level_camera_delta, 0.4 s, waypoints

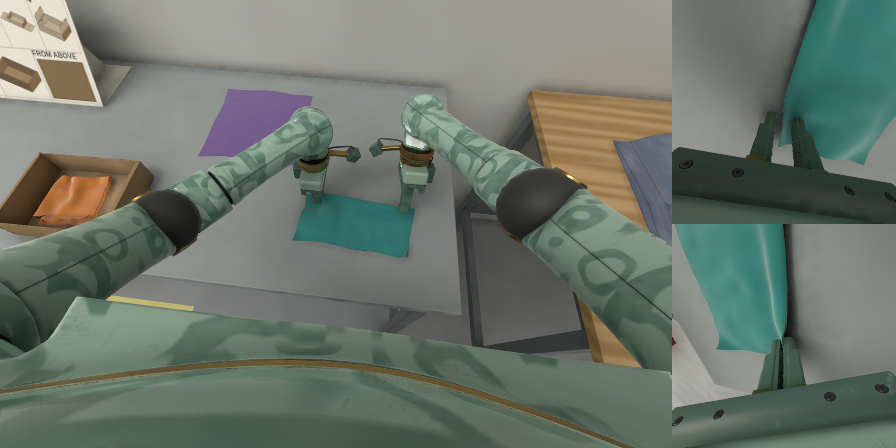R 162 596 350, -4 91 -41, 10 41 91, 2. L -45 605 391, 1 100 -3, -11 -3 -99, 20. Base. Head 7 63. Camera 1400, 0 89 45, 100 0 0

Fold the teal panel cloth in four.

R500500500500500500498 L500501496501500500493
